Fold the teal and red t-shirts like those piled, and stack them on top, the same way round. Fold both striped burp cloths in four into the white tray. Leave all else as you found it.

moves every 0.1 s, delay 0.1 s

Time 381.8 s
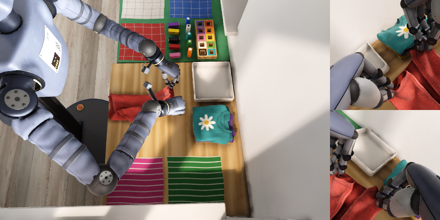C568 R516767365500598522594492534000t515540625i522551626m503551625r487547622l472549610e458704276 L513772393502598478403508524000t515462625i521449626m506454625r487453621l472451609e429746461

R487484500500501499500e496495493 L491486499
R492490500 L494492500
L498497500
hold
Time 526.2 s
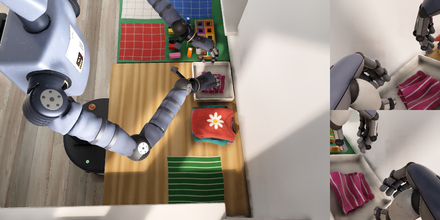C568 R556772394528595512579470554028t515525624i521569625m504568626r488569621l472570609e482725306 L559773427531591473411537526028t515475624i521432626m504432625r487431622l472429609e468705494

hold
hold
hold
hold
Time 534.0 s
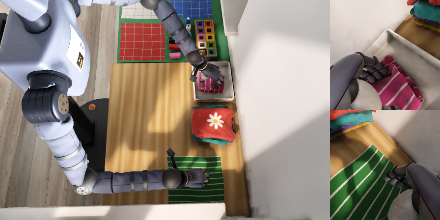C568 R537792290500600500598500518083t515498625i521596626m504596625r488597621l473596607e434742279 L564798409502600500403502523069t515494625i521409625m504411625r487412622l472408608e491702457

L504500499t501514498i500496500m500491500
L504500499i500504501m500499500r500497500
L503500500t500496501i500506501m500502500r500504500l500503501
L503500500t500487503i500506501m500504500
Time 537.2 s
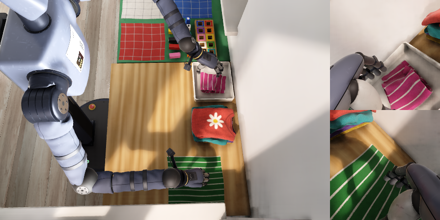C568 R537792290500600500598500518083t515498625i521596626m504596625r488597621l473596607e434742279 L560780412508600499402508520079t515500625i521407626m504406625r487408622l472407608e487694474

L510515493502497508500t500500499i500502499m500505500r500505500
L508515495501497507500t500501499i500502499m500505500
L505516496501498506500t500498500i500503500
L504517497501499506500t500496500m500501500
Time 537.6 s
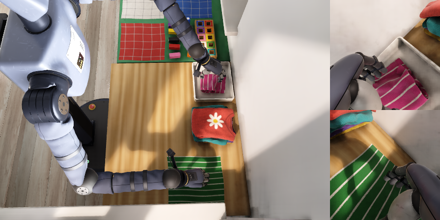C568 R537792290500600500598500518083t515498625i521596626m504596625r488597621l473596607e434742279 L564787410496600500401496515069t515496625i521412625m504412625r487413622l472411609e492695462

L503516498501499505500t501485499i500509500m500504499
L502514498501499503500t500498500i500502500m500501500
L501512499t500503500i500498500
L500510500
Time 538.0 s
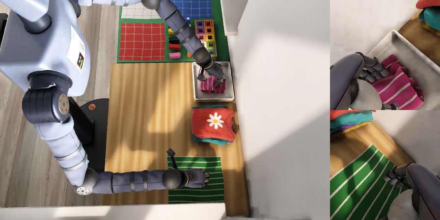C568 R537792290500600500598500518083t515498625i521596626m504596625r488597621l473596607e434742279 L565794409490599502402490514057t515488625i521417625m504414625r487413622l472411609e492700455

L500508500500500500500
L501506501
L500504500
hold
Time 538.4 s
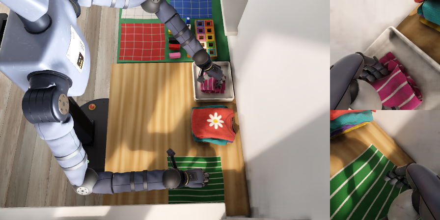C568 R537792290500600500598500518083t515498625i521596626m504596625r488597621l473596607e434742279 L565797409490599502402489514064t515492625i521414626m504414625r487413622l472411609e492703452

hold
hold
L501500500t500492500i500508500m500505500r500505500l500506500
L502500500t500490500i500510500
L503501500t500496500i500504500m500505500r500505500l500505500
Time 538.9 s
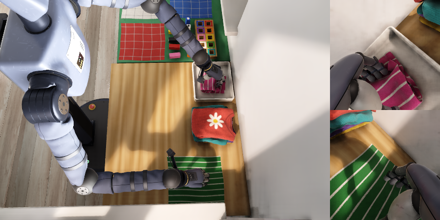C568 R537792290500600500598500518083t515498625i521596626m504596625r488597621l473596607e434742279 L565797409490599502402490514061t515491625i521416626m504415625r487414622l472413609e492703452

L503501499t500497500i500503500m500505500r500505500l500504500
L503500499t500497500i500503500m500501500r500508500l500506500
L503500500t501484497i500509498m500503499r500507500l500506500
L503501500t500498500i500502500m500501500r500503500l500503500
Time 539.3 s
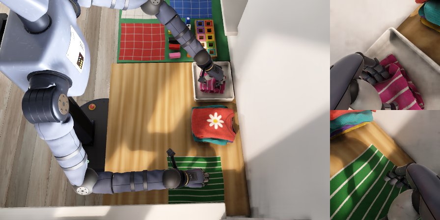C568 R537792290500600500598500518083t515498625i521596626m504596625r488597621l473596607e434742279 L567797408490599502402490514047t515484625i521423626m504421625r487422622l472421609e492704451

L502501500t500503500i500498500m500502500r500498500l500498500
L501501500500500497500
L499502500499500493500i500496500
L498503501499500492500
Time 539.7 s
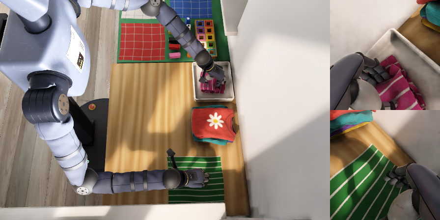C568 R537792290500600500598500518083t515498625i521596626m504596625r488597621l473596607e434742279 L568797408491600502401491514043t515482624i521425625m504423625r487424622l472422609e492704450

L499502501498500493500
L499501500499500495500
hold
L500501500500500500500
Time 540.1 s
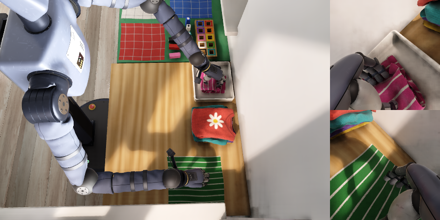C568 R537792290500600500598500518083t515498625i521596626m504596625r488597621l473596607e434742279 L568798409502600500401502514044t515482624i521423625m504423625r487423622l472421609e491705454

Li500500501
Li500501500
L500500500t500506500i500496500m500495500r500495500l500495500
L501501500t500516500i500485499m500487500r500487500l501490500
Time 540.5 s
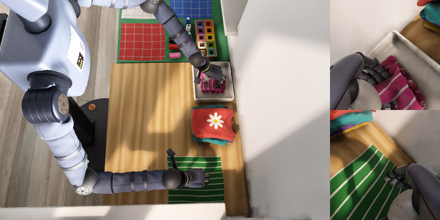C568 R537792290500600500598500518083t515498625i521596626m504596625r488597621l473596607e434742279 L568798408502600500401502514044t515482624i521423626m504423625r487423622l472421609e491705454

L503501499t500522499i500479499m500484500r500485500l501487499
L503501499t500520499i500486500m500489500r500489500
L503501500t500513498i500497500l500495498
L503500500t500506499l499497499
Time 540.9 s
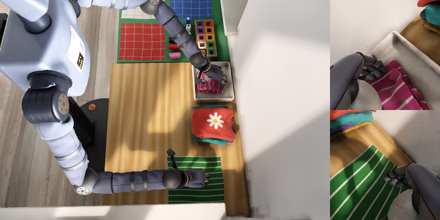C568 R537792290500600500598500518083t515498625i521596626m504596625r488597621l473596607e434742279 L568798408502600500401502514082t515503624i521404625m504408625r487408622l473408608e491705453

L503500500t500500501m500501500r500502500l499499500
L503500499t500489502i500503501m500502500r500506500l499502501
L503500499t500483502i500505501m500503500
L504500500t500481502i500506501m500504500
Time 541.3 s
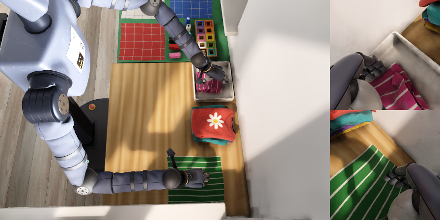C568 R537792290500600500598500518083t515498625i521596626m504596625r488597621l473596607e434742279 L570799408502600500401502514084t515506624i521407625m504408625r487409622l472408608e491706451

L504500500t500488501l500502500
L503501500t500495500m500503500r500502500l500503500
L503501500t500500499m500501500r500503500
L503499500t500502499i500500499m500501500r500503500l500502500
